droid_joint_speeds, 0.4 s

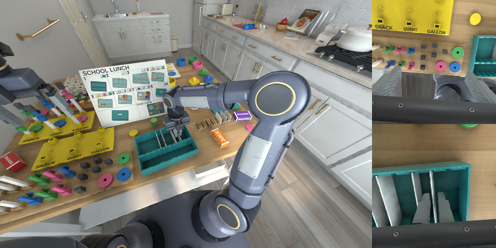R joints -20 23 4 102 -22 66 30, 418 -105 39, 0 0 -100, 9 -100 0, 13. L joints -18 9 -5 61 -20 112 5, 402 274 297, 0 0 -100, 0 -100 0, 110. Torso joints 392. Base. Head -19 49. Camera 46 -24 543, 62 -21 -75, -32 -95 0

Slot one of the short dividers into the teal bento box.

[-0.01, -0.02, 0.01, -0.02, 0.01, 0.03, 0.00, 0.88, 0.00, 0.00, 0.00, 0.01, 0.00, 0.00, 0.00, 0.00, 0.001, 0.000, 0.000, 0.000, 0.00, 0.00]
